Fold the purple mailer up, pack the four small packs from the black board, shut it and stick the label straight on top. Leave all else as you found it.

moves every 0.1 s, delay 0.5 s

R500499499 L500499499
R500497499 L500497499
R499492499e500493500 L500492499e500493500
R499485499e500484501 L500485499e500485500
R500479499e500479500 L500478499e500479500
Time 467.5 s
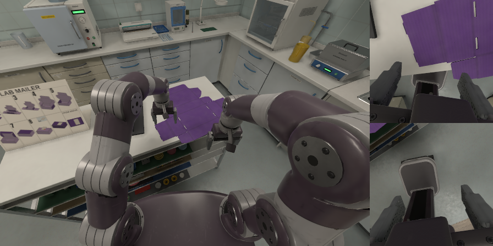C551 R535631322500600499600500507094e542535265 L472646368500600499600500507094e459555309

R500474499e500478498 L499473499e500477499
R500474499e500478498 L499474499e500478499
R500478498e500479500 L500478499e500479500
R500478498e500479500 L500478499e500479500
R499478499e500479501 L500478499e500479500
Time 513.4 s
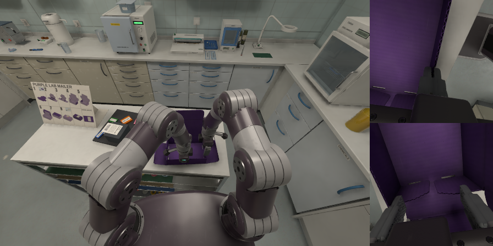C551 R527687353500600501496499600090e532569320 L496692333500600500505500400003e479571308

R498509501501501500500 L499509498499499500540
L499509498499500500540
L500502501500500500516
hold
hold
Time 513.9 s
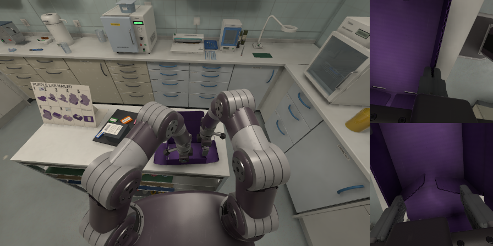C551 R526687353500600501496499600090e531569320 L496692334500600500505500400003e480571308

R498509500 L497486501500498499500
R498510499 L494462502500494499500
L488455503500485500500
R498511498 L479466505499473500500
L473480507498465499500
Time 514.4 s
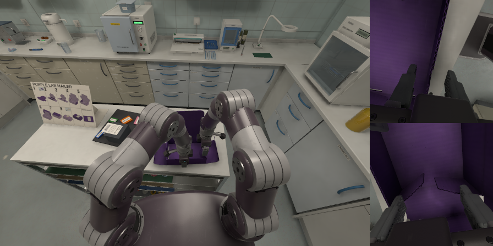C551 R525687353501600501496499600090e531569319 L496694333500600500505500400048e480573309

L472487509498463499500
L472490509499463499500
L472491508499463499500
L472492507498463500500
L472492507498463500500
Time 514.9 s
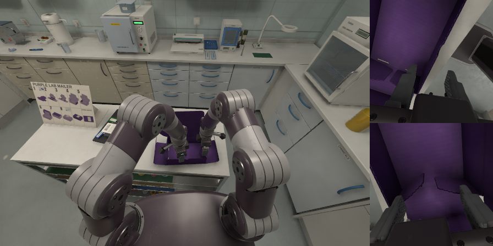C551 R525687353501600501496499600089e531569319 L488677335502600500541499409048e471560303

L469492508499463499500
L464493508499463499500
L456497506499469499500
L446502503499480500500
L440505500500490500500
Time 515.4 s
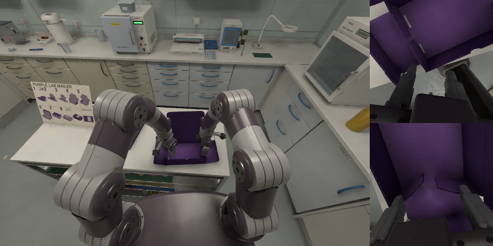C551 R525687353501600501496499600089e531569319 L474672339504600499590496457048e461556303

L439508499500496500500
L453507498500499500500
L477504499
hold
L500500500
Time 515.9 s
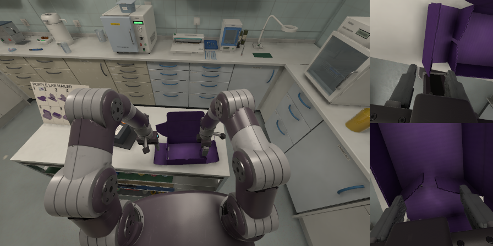C551 R526687353501600501496499600090e531569319 L449671341507600500600493503048e446555303

hold
L501511501500501501500
L501532502
L502546502500501501500
L505550501
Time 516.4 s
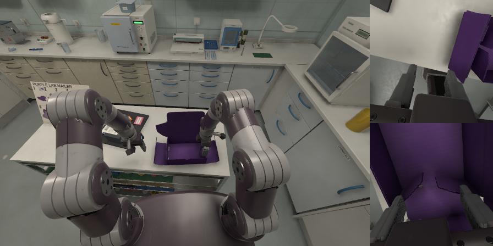C551 R525687353501600501496499600090e531569319 L436673341508600500600492504048e439557304

L508548501
L508547500
L510536500
L513517501
L513499500501500497500
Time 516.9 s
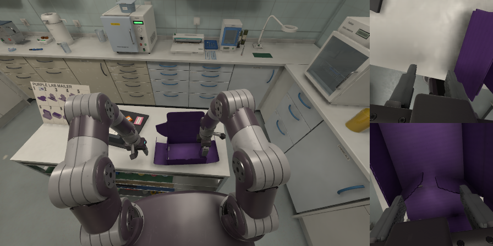C551 R526687353501600501496499600090e532569319 L437687341506600499600494503048e438565310

L510488500501500492500
L508483500500500488500
L510482501500501486500
L515483501501501483500
L520484501501500482500
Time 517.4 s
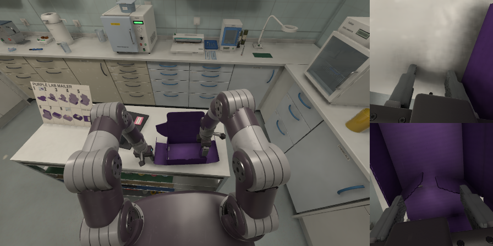C551 R526687353501600501496499600090e532569319 L443704341507600500600493503047e441580319

L523486501500500482500
L525487501500500482500
L524488501501500485500
L523489502501500489500
L523492501500500494500
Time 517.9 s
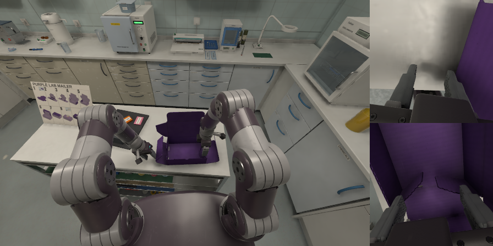C551 R526687353501600501496499600089e532569319 L450695341534594501594466502048e436577313

L522494501500500499500
L523496500500500504500
L525499500500500507500
L528504500499500510500
L529507500498501513500
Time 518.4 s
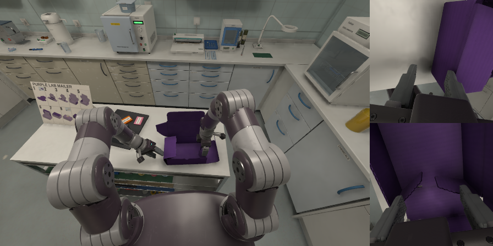C551 R526687353501600501496499600089e532569319 L463689342554584501584446502048e437578312

L526510500498501515500
L519514499499500517500
R501501502500500500500 L501500502500500500503
L500501502499500495504
R500501503 L496501502500500496497
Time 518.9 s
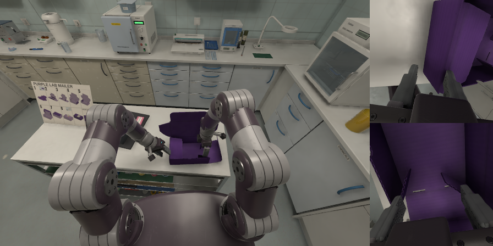C551 R527687353502600500495500600092e533569320 L472688343542591502591458503044e447574311

hold
hold
L500503498
L500502498
L499501498
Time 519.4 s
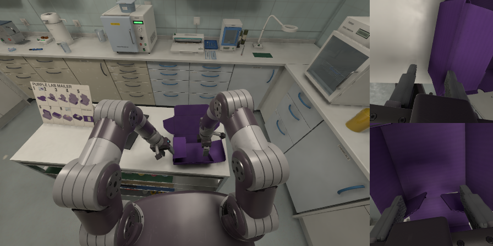C551 R526687352503600500495501600090e531569319 L474686342535594501594465503047e452570309

hold
hold
R498503498500501502500 L500505497502500505504
R496507498500502503500 L501508496504500509500
R498505499500501502500 L502511495505500511500
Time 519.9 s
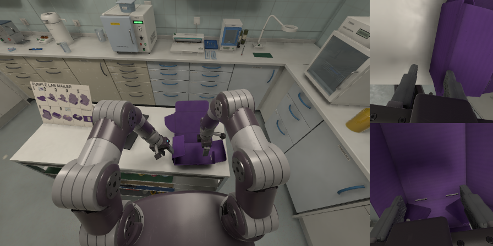C551 R527687352503600500495500600090e531569318 L474686342534594501594466503045e452570310

R500502500 L502515494505500510500
L500516493502501502500
L498515493500501494500
L497513493499502491500
L497510494500502492500
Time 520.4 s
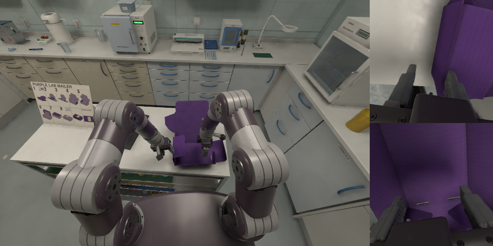C551 R526689352500600500497500600090e532570320 L475686343526596507596474502050e455568309

L499510494500502499500
L501511494499501507500
L502514494498500515500
L502518494497499520500
L501523494496499522500
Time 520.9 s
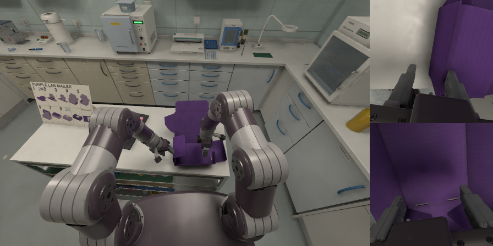C551 R526689352500600500497500600090e532570320 L475687342540591510592460501050e450573304

L500500501500500499503
L498501501501501494500
L496502503502500500497
hold
L500504497501500503500
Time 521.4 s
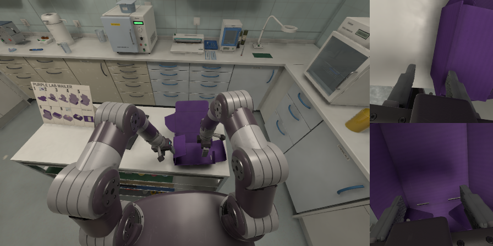C551 R525689353500600500497500600090e531571321 L475687344525597508597475503051e455570308

L501503497500501503507
L500503498
L499502498
L498501498
hold
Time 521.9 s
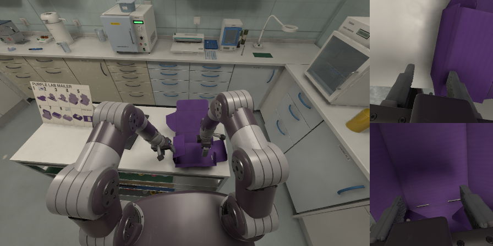C551 R526689352500600500497500600090e532570320 L476686344529595509596471503052e455569307

hold
R500499498 L503510495501500506496
L506517492502500508500
L504518491501501502500
L499517491499502494500
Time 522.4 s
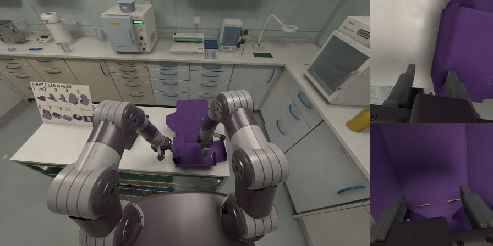C551 R526689352500600500497500600090e532570319 L475685343528596508596472502052e455568306

L496515491499503491500
R498499499 L496513491499503492500
L498512491499502499500
L500513493499501508500
L503516494498500515500
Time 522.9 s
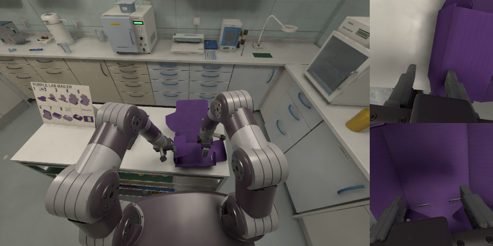C551 R525689352500600500497500600090e531570320 L477686344528595512596471502050e456569306

L503519494496499520500
L500524494496499522507
L497530494496500523500
L499500502500500499514
hold
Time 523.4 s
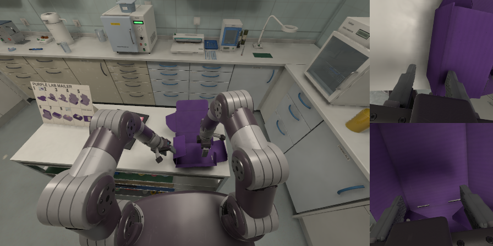C551 R525689352500600500497500600090e532570320 L478687344534593511594466501051e454572305

L496492504503500490483
hold
L497495501
hold
hold
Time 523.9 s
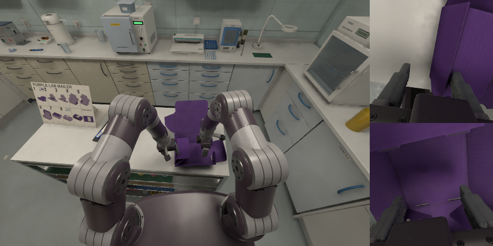C551 R525689352500600500497500600090e531570320 L478689343516599505599484503068e461569313

hold
hold
R514516505500498500500
R527531510500497500500
R524532507501498500500
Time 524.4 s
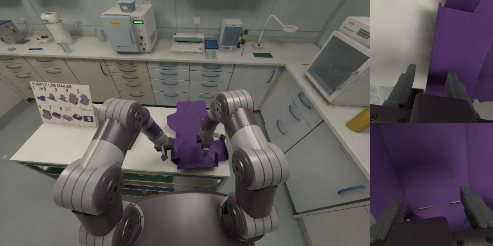C551 R525689352500600500497500600090e532570319 L478686343525596508597474503051e458568308

R513525502 L500500499
R505516499 L496490498
R501510499 L491479496500501502500
R499506499 L489469493497505510500
R500504499 L492466491496512517500
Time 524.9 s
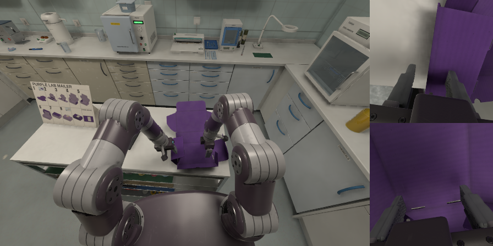C551 R533699354499600500494500600090e536578325 L478686343525597507597475503051e458568308

R500505499500500500500 L505476490498523516500
L518489490500532512500
L526497489500537508500
L529500488500539505500
L530503487500538503500
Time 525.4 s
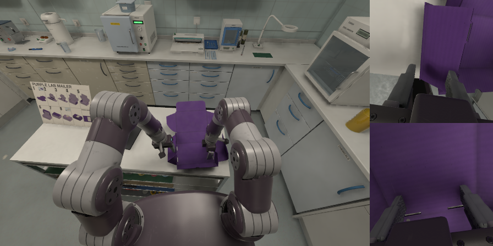C551 R534704355500600500493500600090e537583327 L475676341516599504599484498051e458560306

L532505487501538502500
L533508486500538501500
L534510485499538500500
L535511485499538500500
L533510486500536500500
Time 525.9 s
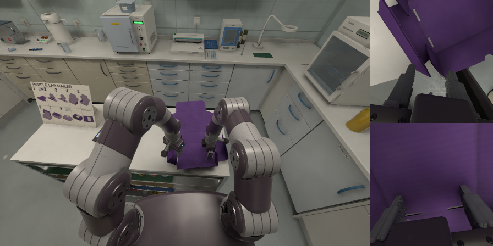C551 R534704355500600499493501600090e536583328 L486672336500600500579500439051e469556302

L521506491500522499500
L507502497500507499500
R500504499
hold
hold
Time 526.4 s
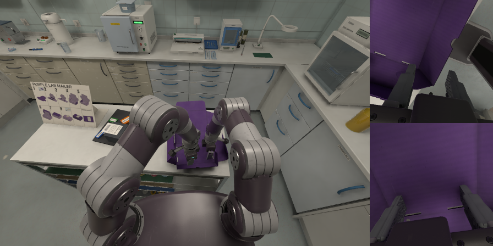C551 R534704355500600499493501600090e536583328 L506678328498600501513501401051e483561299

L500499499
L500509497499500499500
L500526495
L501537495499500499500
L501538497
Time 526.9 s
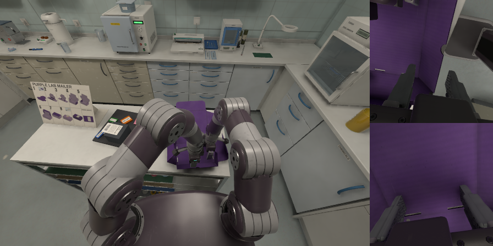C551 R534704355500600499493501600090e537583328 L508678327498600501507501400051e485561298

L500528502
L499512507
L498500510
L499493512
L499491512
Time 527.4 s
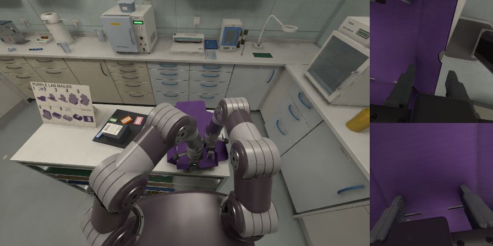C551 R534704355500600499493501600090e536583328 L508690325499600499507499400051e488568302

L499492513
L499495511
hold
hold
hold
